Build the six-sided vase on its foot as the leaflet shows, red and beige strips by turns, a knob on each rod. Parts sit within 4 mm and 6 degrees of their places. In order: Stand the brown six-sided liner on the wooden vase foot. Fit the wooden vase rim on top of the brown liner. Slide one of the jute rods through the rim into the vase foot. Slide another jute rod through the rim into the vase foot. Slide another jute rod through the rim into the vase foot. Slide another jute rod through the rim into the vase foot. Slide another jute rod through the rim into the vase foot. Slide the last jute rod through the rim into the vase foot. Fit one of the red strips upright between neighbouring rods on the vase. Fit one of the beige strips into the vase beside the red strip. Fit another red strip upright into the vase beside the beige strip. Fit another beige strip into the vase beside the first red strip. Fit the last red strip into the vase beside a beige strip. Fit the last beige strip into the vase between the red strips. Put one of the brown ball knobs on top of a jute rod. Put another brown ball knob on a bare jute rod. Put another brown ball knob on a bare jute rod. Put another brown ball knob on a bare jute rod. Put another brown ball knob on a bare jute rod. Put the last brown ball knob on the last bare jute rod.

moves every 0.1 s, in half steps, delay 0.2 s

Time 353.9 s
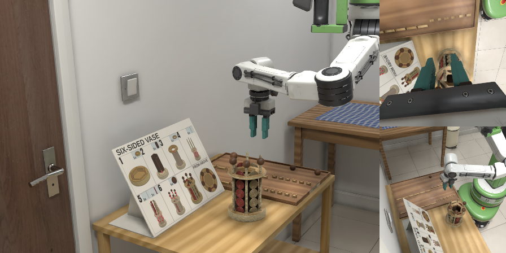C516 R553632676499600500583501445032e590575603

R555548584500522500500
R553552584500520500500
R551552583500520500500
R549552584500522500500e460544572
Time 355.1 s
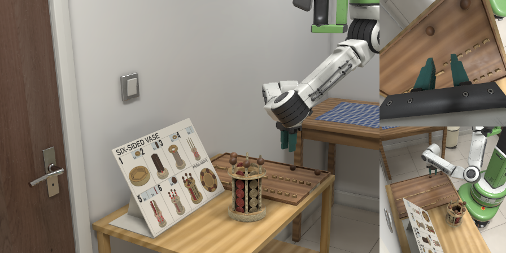C516 R587665729500600499549499413032e570603650

R512548521500506500500
R505530509
hold
R500502500
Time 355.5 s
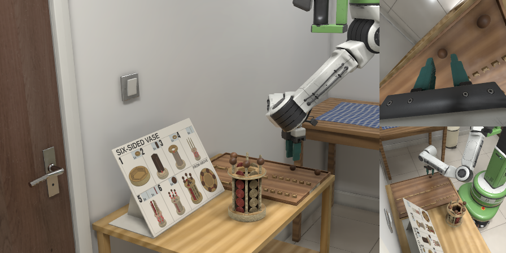C516 R592677736500600499544500410032e572608657

hold
hold
R499512498
R499526498
R499532498
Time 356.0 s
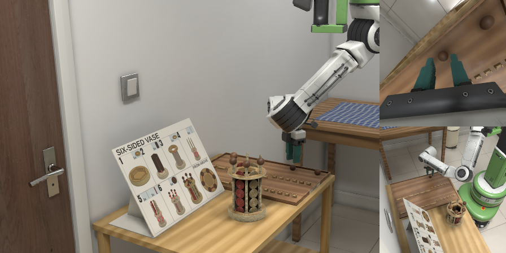C516 R592678737500600500544500410032e573608657

R499530498
R500524500
R500518500
R500510500
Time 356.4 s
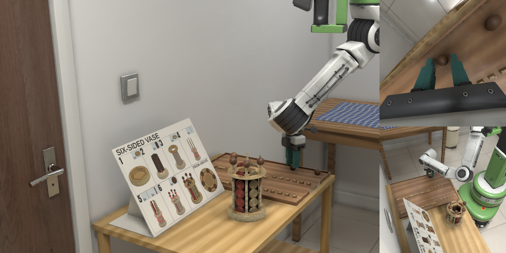C516 R592685736500600500544500410032e574610657

hold
hold
R500498500500500500497
hold
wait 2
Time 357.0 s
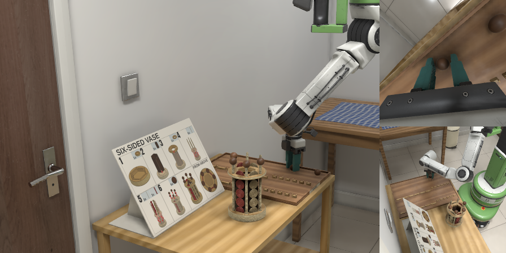C516 R591687736500600500544500410032e575611657

R500500500500500500497
hold
R502500499500500500497
hold
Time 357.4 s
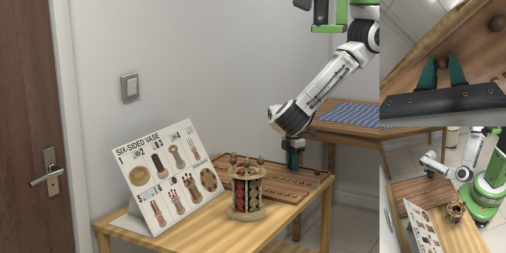C516 R591687736500600500544500410026e575611657

R500500500500500500497
hold
R500500500500500500497
hold
R500490500
R500472500500500500497
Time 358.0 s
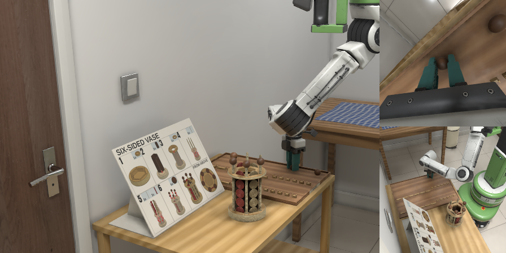C516 R592687736500600500544500410023e575611657

R496450493500498500500e485478490
R488432479500494500500e480468474
R475426457500488500500
R463432438500484500500
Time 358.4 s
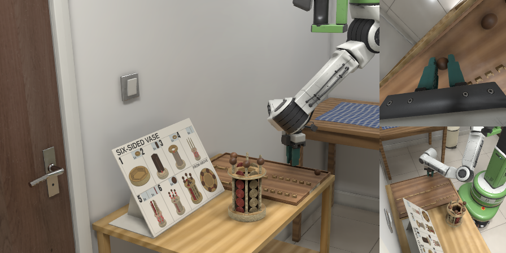C516 R590677734500600500545500411023e572607654

R455440423500480500500
R452444420500478500500e510454412
R451444418500478500500e514450417
R451444418499478498500
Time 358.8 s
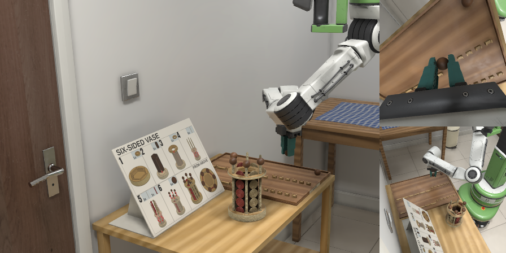C516 R581664719500600501557501418023e573598637

R452444420499478498500
R452444420498478501500
R452446420498478501500e532450430
R454446420500478500500e535448434
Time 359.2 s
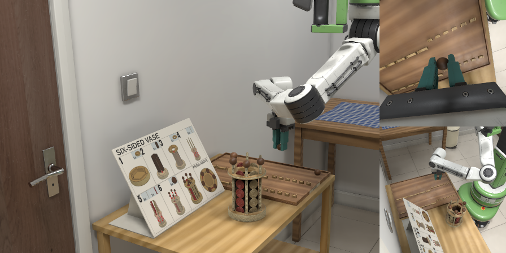C516 R571651702500600500570500429023e579588619

R453444418500478500500
R453444418500478500500
R453448418500478500500
R454454413498478501500
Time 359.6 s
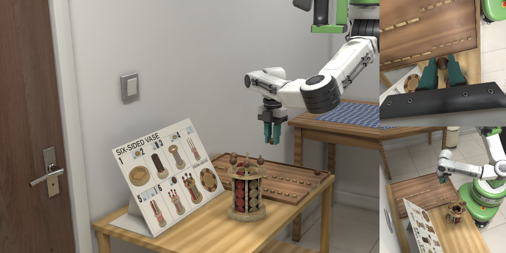C516 R561640684500600501581501441023e588578606

R457462408498478501500e548462457
R462474403500476500500e553466460
R470484403500478500500
R476494411500480500500
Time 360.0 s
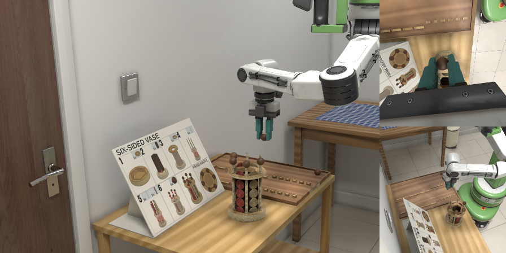C516 R552631665500600500590500456023e598570596

R482500430500486500500
R489504455498490501500
R495502474498494501500
R499500488
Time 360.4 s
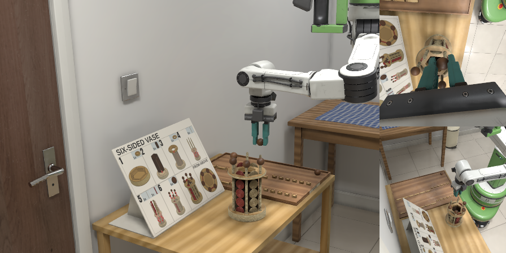C516 R548631651500600501594500465023e606569592

hold
R500500500
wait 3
R500502500
R502506499
R502510499
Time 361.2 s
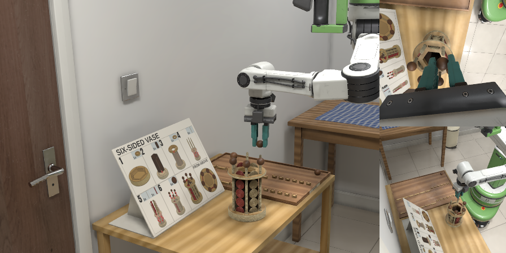C516 R547631648500600500594500467023e608569592

R502512499
R500512500
R500510500
R500510500
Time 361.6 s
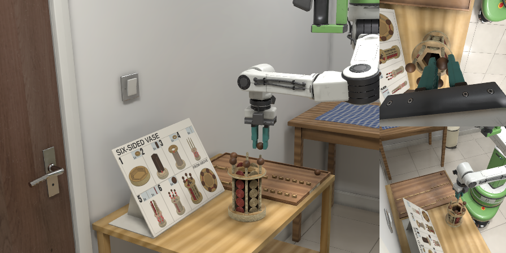C516 R548634648500600500594500467023e609571592

R500510500
R500510500
R500512500e500500500
R500512500
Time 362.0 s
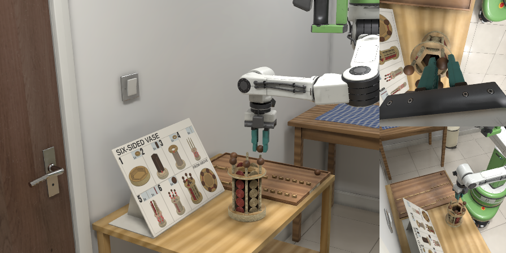C516 R548636648500600500594500467023e609572592

R500510500
R501510502
R502510501
R500512500
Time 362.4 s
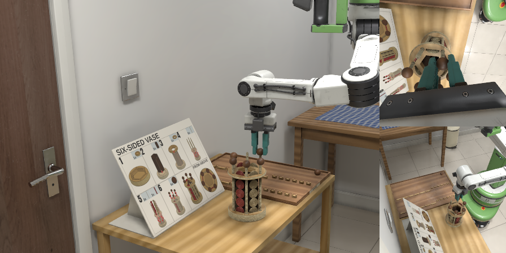C516 R548638648500600500594500467023e609573593

R499512498
R500510500
R502506499
R500504500
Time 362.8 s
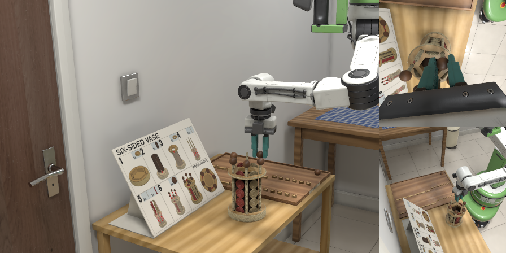C516 R548641648500600500594500467023e609574593

hold
R501500502
R501500502500500500509
hold
hold
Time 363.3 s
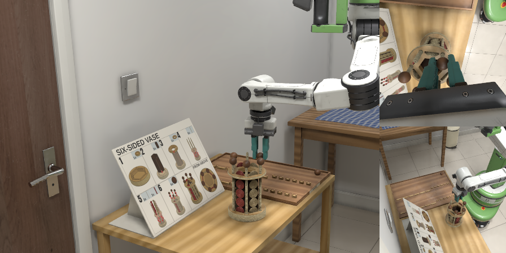C516 R548642648500600500594500467023e609574593

hold
hold
R502486499
R502468499
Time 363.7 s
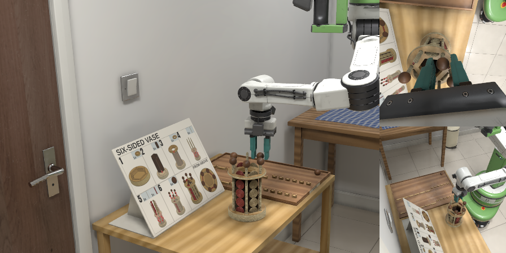C516 R548642648500600500594500467032e609575593

R507452510500502500500
R518442528500506500500e485468498
R536454552500514500503e482476501
R553482574500520500500e476496509
